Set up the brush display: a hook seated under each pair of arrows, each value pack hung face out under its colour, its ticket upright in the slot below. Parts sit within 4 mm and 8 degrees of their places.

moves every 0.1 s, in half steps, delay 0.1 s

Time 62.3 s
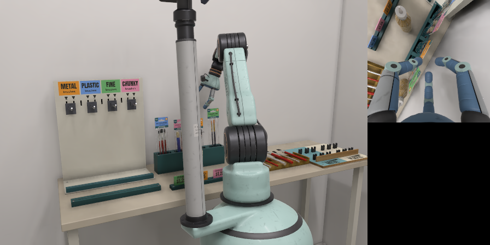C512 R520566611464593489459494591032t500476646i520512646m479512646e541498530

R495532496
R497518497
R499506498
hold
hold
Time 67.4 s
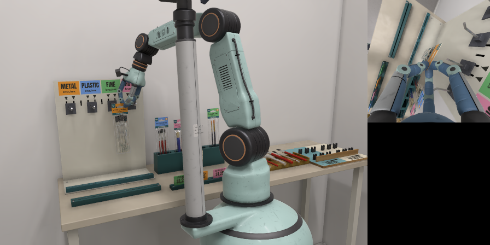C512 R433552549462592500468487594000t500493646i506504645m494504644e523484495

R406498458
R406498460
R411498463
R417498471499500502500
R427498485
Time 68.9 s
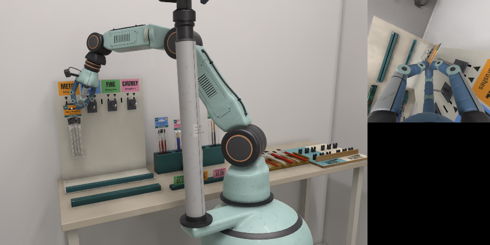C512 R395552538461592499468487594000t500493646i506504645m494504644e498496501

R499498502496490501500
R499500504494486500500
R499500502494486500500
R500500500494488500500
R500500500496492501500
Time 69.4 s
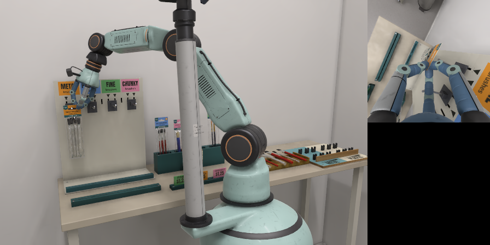C512 R395551538461592491459491591000t500493646i506504645m494504644e497498503

R499500502498496501500
hold
hold
hold
hold
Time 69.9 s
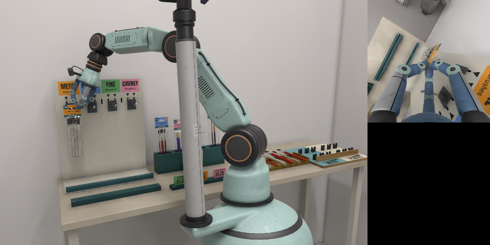C512 R395551538461591488457493590000t500493646i506504645m494504644e496498504

R499502504
R498504508
R495504509
R495502509
R497502510
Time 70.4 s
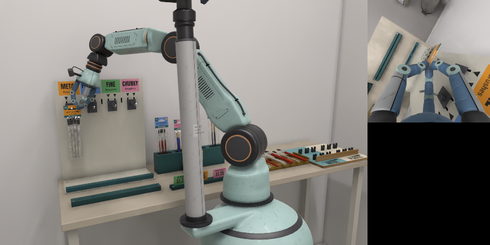C512 R394552540461591488457493590000t500493646i506504645m494504644e495500505

R497500510
R495500511
R495500511
R495504511
R495506511
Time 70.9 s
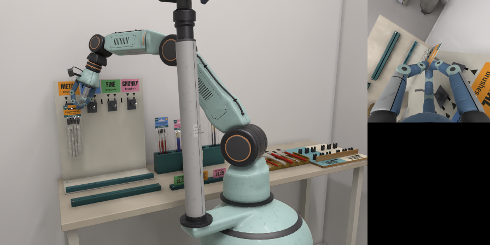C512 R393553543461591488457493590000t500493646i506504645m494504644e493502507

R495508511
R495508511i488491491
R495506511
R494506513
R494504515504500501500
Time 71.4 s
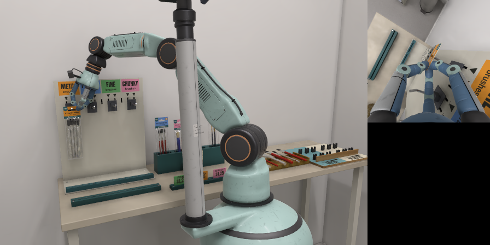C512 R392554546461591488457493590000t500493646i506504645m494504644e491505509

R494502515508500502500
R494498513507500504500
R494498513507500504500
R494500515507500504500
R494500513508500502500
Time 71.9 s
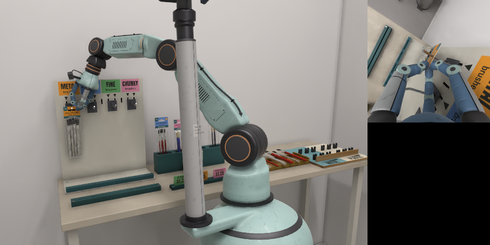C512 R390555550458591494457486589000t500493646i506504645m494504644e491505509

R495500511506500502500
R496500507503500503500
hold
R500498500502500501500
hold
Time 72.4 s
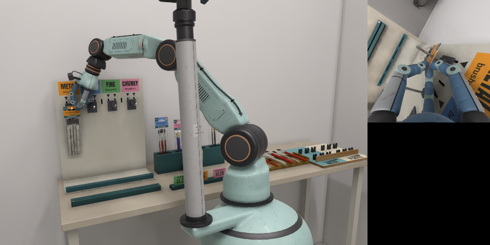C512 R389555552457590497457482589000t500493646i506504645m494504644e491505509

R500500500
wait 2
Rt500509495i490493493m509494494
Rt500503498i497498498m503498498
Rt500499500i501500500m499500500
Rt500497500i503501500m497501500
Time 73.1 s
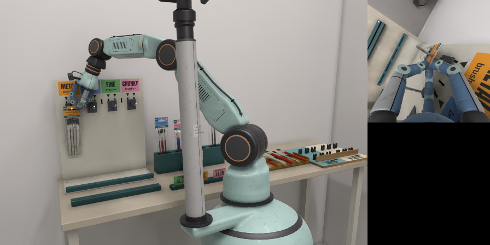C512 R389555552457590497457482588002t500491646i507505646m493505645e491505509

Rt500496500i503502500m497502500
hold
Rm499501500
Rt500498500i502501501m499500501
Rt500498500i502500501m498500501
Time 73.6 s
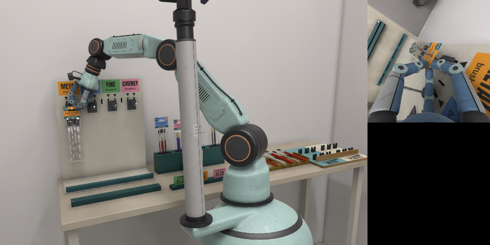C512 R389555552457590497457482588009t500487646i510507646m490507645e491505509

Ri502500501
Ri502500500m498501501
Rm498501501
hold
hold
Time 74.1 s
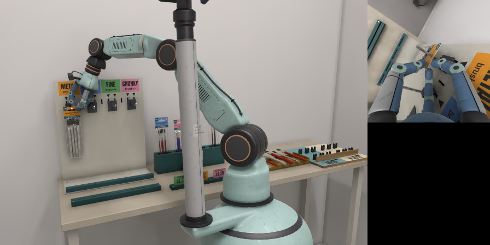C512 R389555552457590497457482588013t500485646i512507646m488507646e491505509

hold
hold
hold
hold
hold
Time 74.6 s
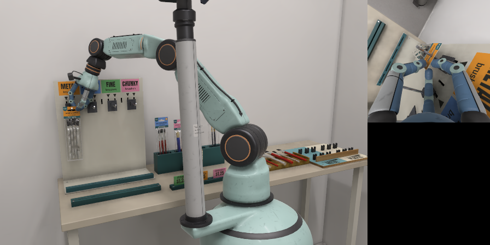C512 R389555552457590497457482588013t500485646i512507646m487507646e491505509

hold
hold
hold
hold
hold
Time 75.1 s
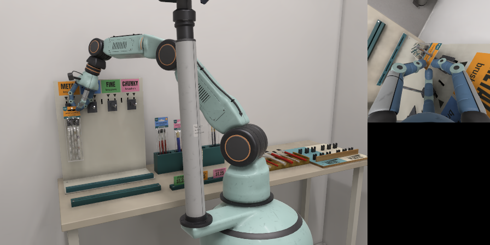C512 R389555552457590497457482588013t500485646i512507646m487507646e491505509

hold
hold
hold
hold
hold
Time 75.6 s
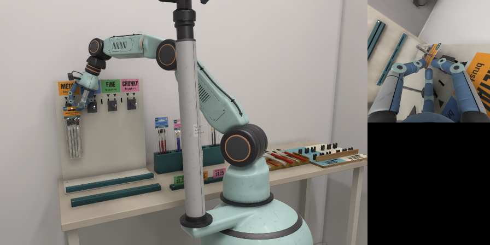C512 R389555552457590497457482588013t500485646i512507646m487507646e491505509

hold
hold
R508478502t500495500i505503500m495503500
R516460501t500491500i508505500m492505500
R528460475498500499500
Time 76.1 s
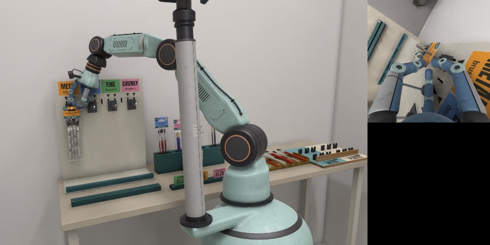C512 R391550552457590497457482588022t500481646i516509646m484510646e492504509

R542470450
R561478447499500498500m498501500
R582486464497502497500
R592492498497502497500
R595498526497500497500
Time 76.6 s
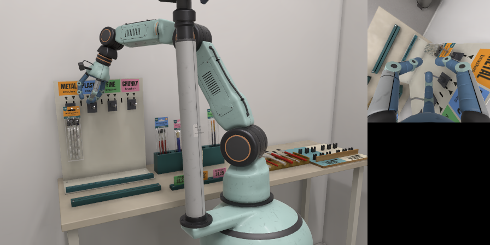C512 R409545543458590496458484589031t500477646i520512646m480512646e510490500

R593500538497500497500
R594500540497500497500
R596500541497500495500
R594500540
R594500540497502497500
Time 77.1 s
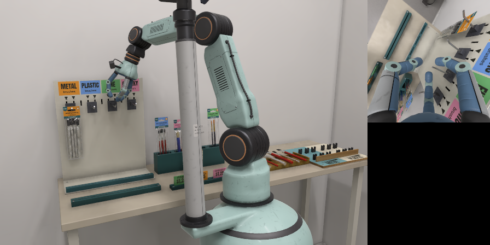C512 R438545555459591494458487590031t500477646i520512646m479512646e524485497

R594502540
R591506546499502496500
R585512550499500496500
R581518557497500495500
R575526564
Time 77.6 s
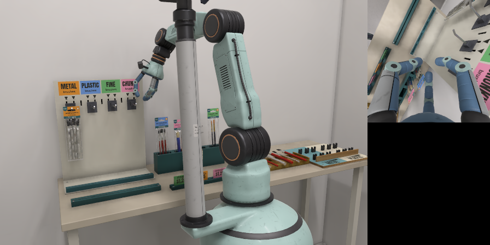C512 R460547566461592492458490590031t500477646i520512646m479512646e530483497

R569534570499502498500
R562538573497502497500
R559538574
R554538570499502496500
R544540557
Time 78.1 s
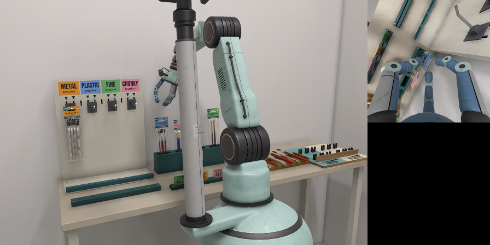C512 R477557585463592490459493591031t500477646i520512646m479512646e530488510

R530540540
R511534520
R498530506
R494516500
hold
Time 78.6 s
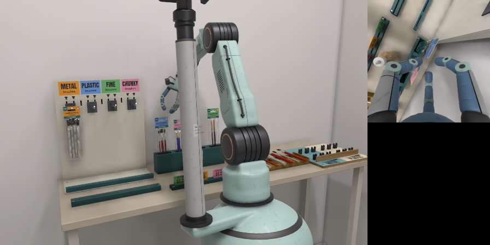C512 R480565591463593490459494591031t500477646i520512646m479512646e529490515

R500500500
hold
hold
hold
hold
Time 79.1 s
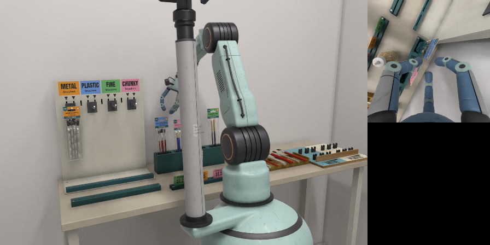C512 R480565591463593490459493591031t500477646i520512646m479512646e529490515

hold
hold
R496510499498500499500t500504500i497498500m504497500
R490522499496500499500
R486532498t500504500i497498500
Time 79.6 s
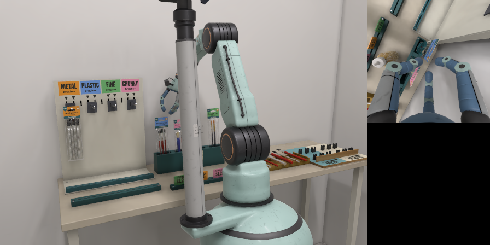C512 R479568591464593489459495591025t500480646i518511646m482510647e529491516

R486536498t500504500i497498500m504498500
R490528497t500504500i497498500m504498500
R494518498t500504500i497498500m504498500
R497508497t500504500i496498500m504498500
Rt500504500m504498500
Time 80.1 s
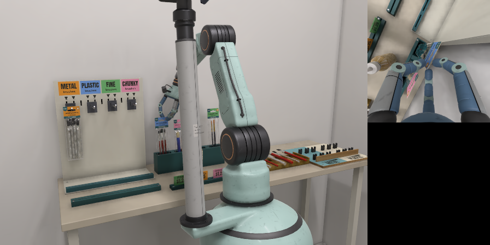C512 R477574590464593489459495591015t500485646i514508646m487508647e527492518

Rt500504500i496498500m504497500
Rt500504500i496498500m504497500
Rt500504500i496498500m505497500
Rt500504500i496498500m505498500
Rt500499500i496497500m501500499
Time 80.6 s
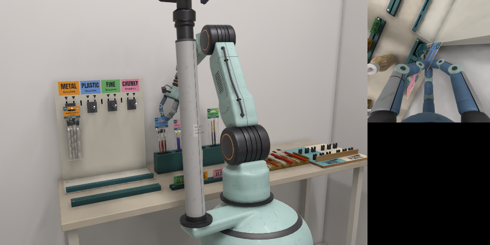C512 R477574590464593489459495591003t500491647i509506647m493505648e527492518

Rt500499500i496497500m500500499
Ri495497499
Rt500504498i496497497m505497498
Rt500509496i491494494m511493494
Rt500514493i486491489m517490489
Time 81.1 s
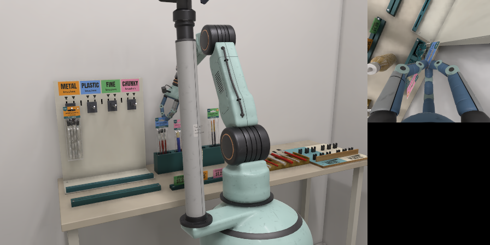C512 R477574590464593489459495591000t500490646i506504646m494504646e527492518

Ri485491489m516490489
Rt500513493
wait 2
R500486500
R499472502
R500454500
R500438500
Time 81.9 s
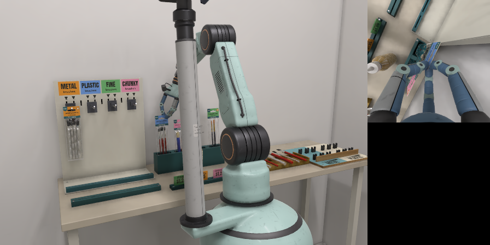C512 R477570590464593489459495591000t500492646i506504646m495503646e528491517

R501420496
R503414488
R515434456506502502500
R519464420509506505500
R500480402509506505500
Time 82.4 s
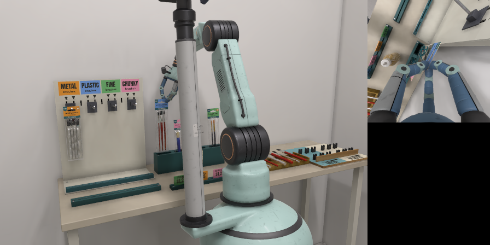C512 R479551584463593492461492592000t500492646i506503646m495503646e532485503

R467490409508504502500
R433498432
R413504449
R406506458
R403504455
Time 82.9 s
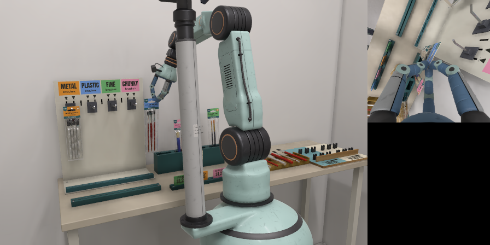C512 R461550563462592497463487592000t500492646i506503646m495503646e533482492

R405504455
R403506455
R404506457
R406504460
R408502464499500504500
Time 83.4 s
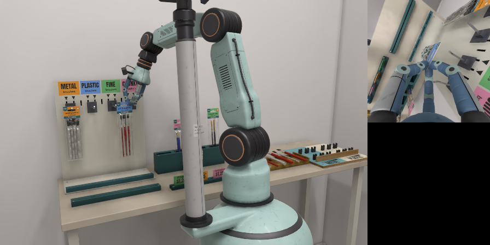C512 R435551551462592497463487592000t500492646i506503646m495503646e524484496

R413504470
R427504485
R440502497
R457500504
R474500505
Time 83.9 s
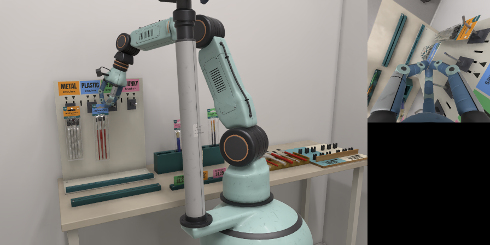C512 R417552547461592497463488592000t500492646i506503646m495503646e513489500

R489500503
hold
hold
hold
hold
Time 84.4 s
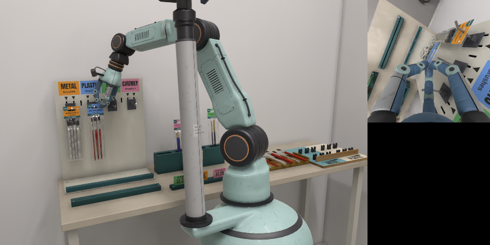C512 R415552548461592497463487592000t500492646i506503646m495503646e512489501

R497500503498498499500
R496500505499496498500
R496500507499496498500
R496500507498496499500
R495502509
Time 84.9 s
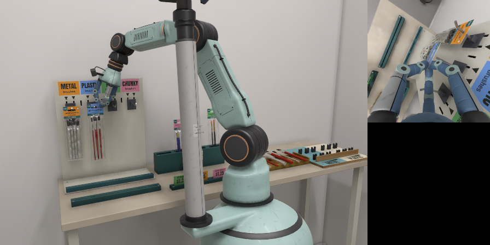C512 R414552549462592495461489591000t500492646i506503646m495503646e510491503

R495500511
R495500511
R495500509
R495504509
R495508511
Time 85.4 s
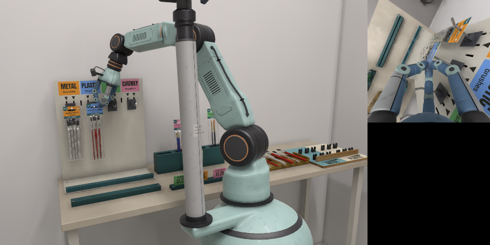C512 R413552552462592494460489591000t500492646i506503646m495503646e508492504

R495508511
R495506511
R494506513
R494506513
R494504515502500501500
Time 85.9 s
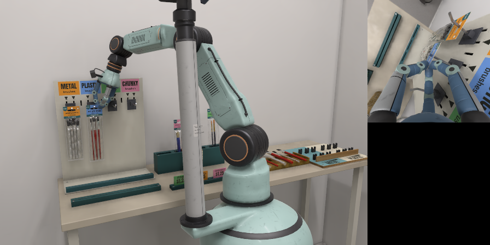C512 R411554555462592494460489591000t500492646i506503646m495503646e505494507

R494500515506500502500
R494500515506500502500
R494500515506500502500
R494502515506500502500
R494500513
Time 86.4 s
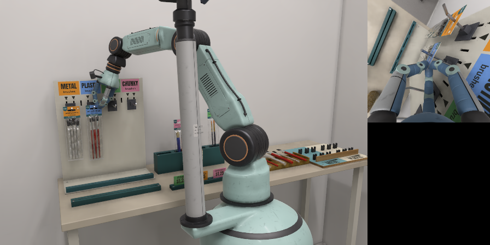C512 R410554560461592499460484591000t500492646i506503646m495503646e504496508

R495498511503500503500
R496498507
R499500504502500501500
hold
hold
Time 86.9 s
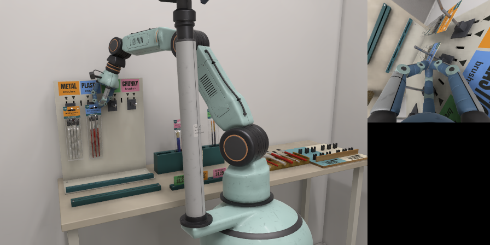C512 R409554561460591500461482590000t500492646i506503646m495503646e504496508

hold
Rt500506497i492496495m508495495
Rt500501500i499500500m501500500
Rt500498500i502501500m498501500
Rt500496500i503502500m496502500
Rt500495499i505502499m495503499
Rt500495500i505502500m495502500
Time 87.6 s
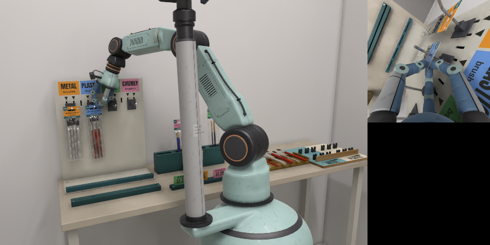C512 R409554561460591500461482590009t500486646i510506646m490506646e504496508

Rt500498500
hold
hold
Rm499501500
hold
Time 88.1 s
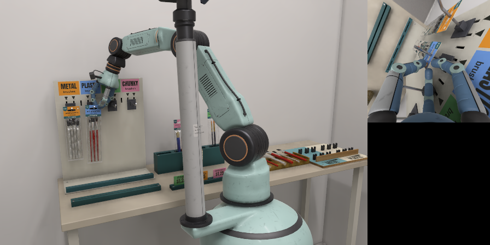C512 R409554561460591500461482590013t500485646i513507646m488507646e504496508

hold
hold
hold
hold
hold
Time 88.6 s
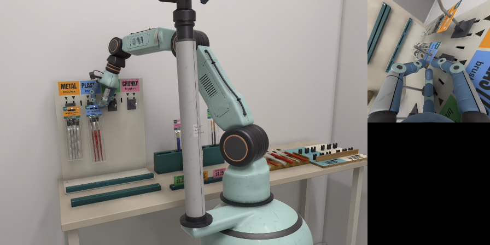C512 R409554561460591500461482590014t500485646i513507646m487508646e504496508

hold
hold
hold
hold
hold
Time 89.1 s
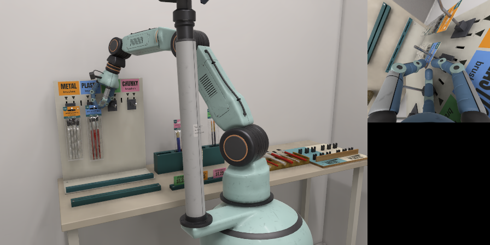C512 R409554561460591500461482590014t500485646i513507646m487508646e504496508

R508478502t500491500i508505500m492504500
R517458499
R528458475
R543468448498500499500
R564478446
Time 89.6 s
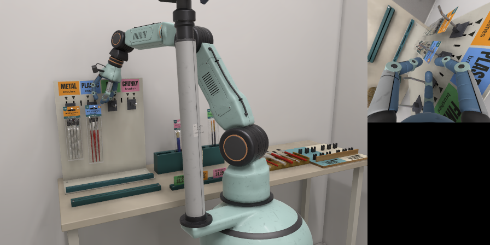C512 R415546556459591500461483590031t500476646i520512646m480512646e510491504

R584486464496500499500
R595494497
R597500525
R597502537497498497500
R599502540
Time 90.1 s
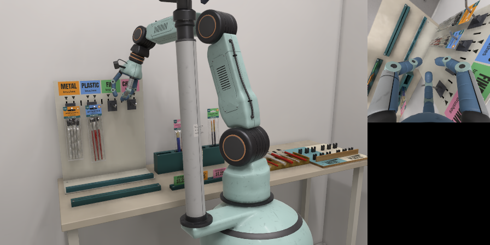C512 R442545557460592497460485590032t500476646i521512646m479512646e527483495

R596504541499500498500
R595504545499500498500
R592508548
R589512551499500498500
R588514555497500497500
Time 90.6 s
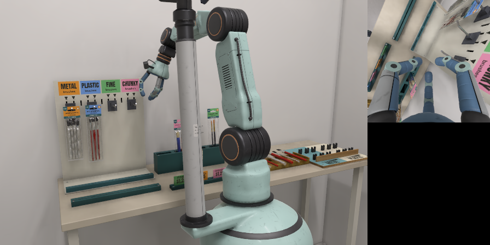C512 R468547569460592496460487591032t500476646i521512646m479512646e533482494

R585516559
R584516560499500498500
R584516560
R584516560499500498500
R585516559
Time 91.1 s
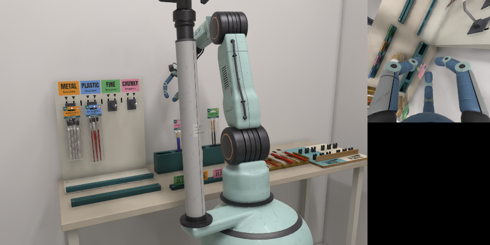C512 R490550584461592494459489591032t500476646i521512646m479512646e535485503

R585516559499500498500
R583516558
R584518560499500498500
R584518560499500498500
R586518561499500498500
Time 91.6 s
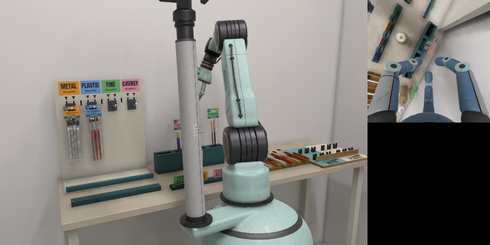C512 R513555600462592492459491591032t500476646i521512646m479512646e539490518

R585516559499500498500
R583516558499500498500
R580516555499500498500
R569514548
R557512540
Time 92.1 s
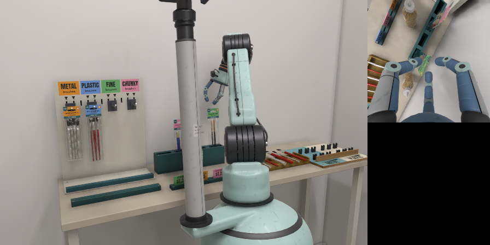C512 R535559615463592490459493591032t500476646i521512646m479512646e548501534

R541508529498500499500
R528504519
R512502510
R503502503
hold
